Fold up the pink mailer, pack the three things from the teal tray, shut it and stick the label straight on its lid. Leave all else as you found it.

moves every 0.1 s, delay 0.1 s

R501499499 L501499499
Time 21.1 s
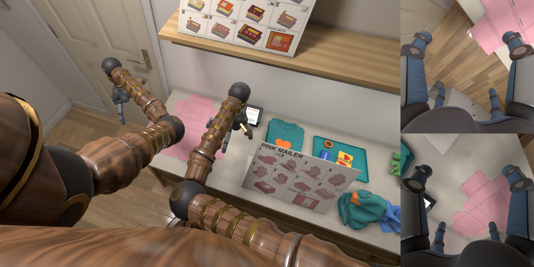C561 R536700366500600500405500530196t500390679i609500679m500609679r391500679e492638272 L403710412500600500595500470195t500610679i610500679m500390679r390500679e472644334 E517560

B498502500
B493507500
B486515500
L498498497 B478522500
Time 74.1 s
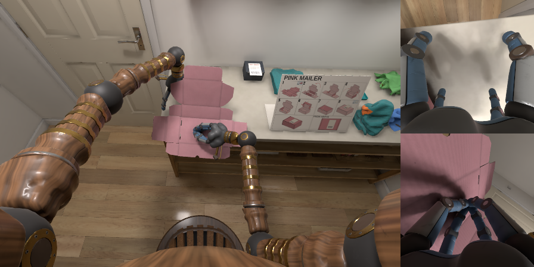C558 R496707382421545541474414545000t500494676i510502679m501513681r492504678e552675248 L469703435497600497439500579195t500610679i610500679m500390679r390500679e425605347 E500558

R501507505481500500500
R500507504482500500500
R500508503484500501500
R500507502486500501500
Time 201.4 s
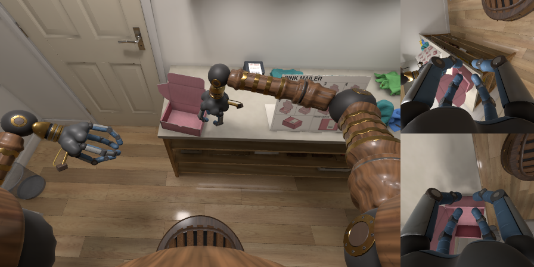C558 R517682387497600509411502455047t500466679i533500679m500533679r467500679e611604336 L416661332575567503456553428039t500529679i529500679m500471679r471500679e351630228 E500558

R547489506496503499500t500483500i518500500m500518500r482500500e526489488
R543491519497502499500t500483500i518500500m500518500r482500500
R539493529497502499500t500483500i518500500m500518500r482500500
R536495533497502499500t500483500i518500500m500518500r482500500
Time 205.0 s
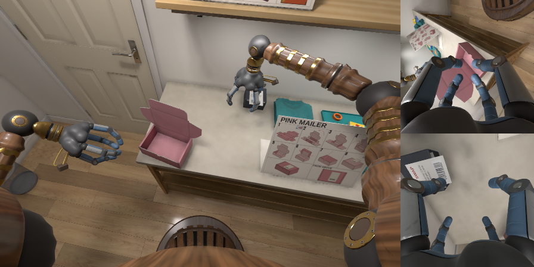C558 R556675412500600500408500461133t500424679i577500679m500576679r424500679e621593332 L417661332575567503456553428039t500529679i529500679m500471679r471500679e349630228 E500558

B492453501
B491448501
B490444500
B490440500
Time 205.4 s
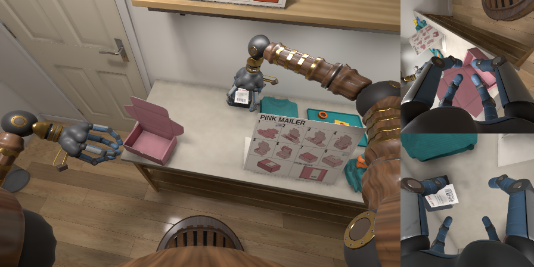C558 R556675412500600500408500461133t500424679i577500679m500576679r424500679e620593333 L416661332575567503456553428039t500529679i529500679m500471679r471500679e348630228 E500558

B489437500
B488434501
B488432501
B488430501
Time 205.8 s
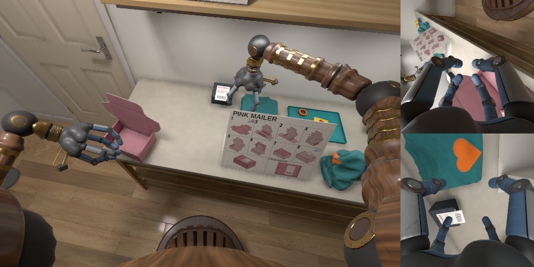C558 R556675412500600500408500461133t500424679i577500679m500576679r424500679e619593333 L416661332575567503455553428039t500529679i529500679m500471679r471500679e347630228 E500558

B488430500
B488430501
B488431501
B489432501
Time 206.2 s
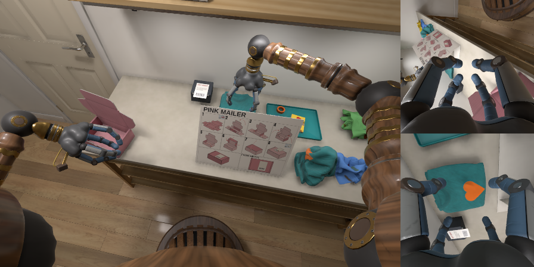C558 R555675412500600500408500461133t500424679i577500679m500576679r424500679e618593333 L416661332574567503455553428039t500529679i529500679m500471679r471500679e347630228 E500558

B489434500
B489437500
B490440501
B491444501
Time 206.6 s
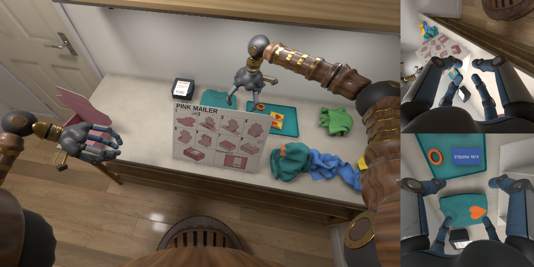C558 R555675412500600500408500461133t500424679i577500679m500576679r424500679e619593333 L416661332574567503455553428039t500529679i529500679m500471679r471500679e347630228 E500558

B491449501
B492454500
B493459500
B494465500
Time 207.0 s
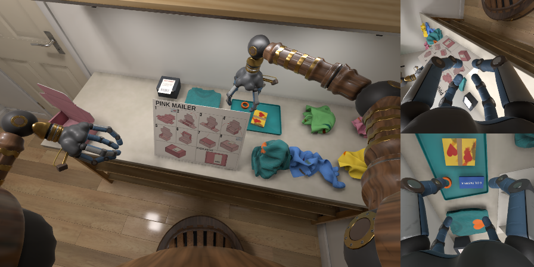C558 R555675412500600500408500461133t500424679i577500679m500576679r424500679e619593333 L416661332574567503455553428039t500529679i529500679m500471679r471500679e348630228 E500558

B495471501
B496477500
B497484500
B498491500
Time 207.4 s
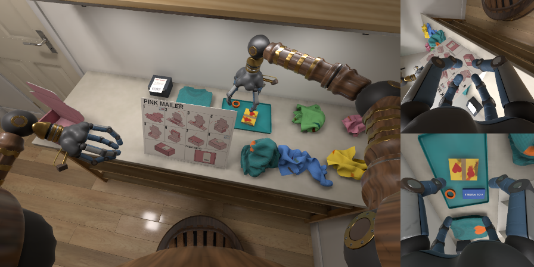C558 R555675412500600500408500461133t500424679i577500679m500576679r424500679e621593333 L416661332574567503455553428039t500529679i529500679m500471679r471500679e349630228 E500558

hold
hold
hold
hold
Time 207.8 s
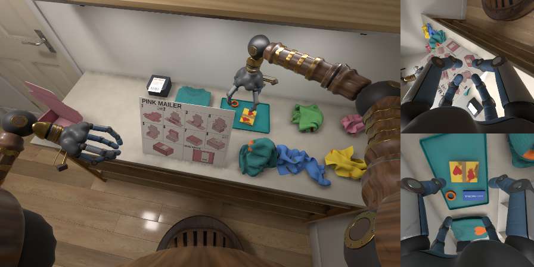C558 R555675412500600500408500461133t500424679i577500679m500576679r424500679e622593332 L416661332574567503455553428039t500529679i529500679m500471679r471500679e351630227 E500558

hold
hold
R508507498
R513516496
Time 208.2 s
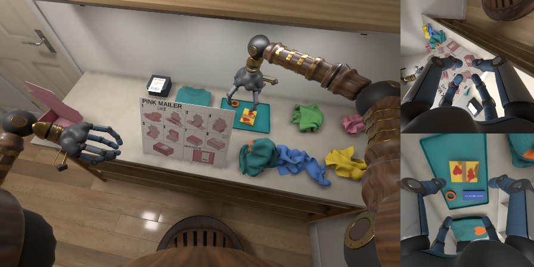C558 R556675412500600500408500461133t500424679i577500679m500576679r424500679e622593332 L416661332574567503455553428039t500529679i529500679m500471679r471500679e351630227 E500558

R517521495
R518522495
R519523496
R518522496
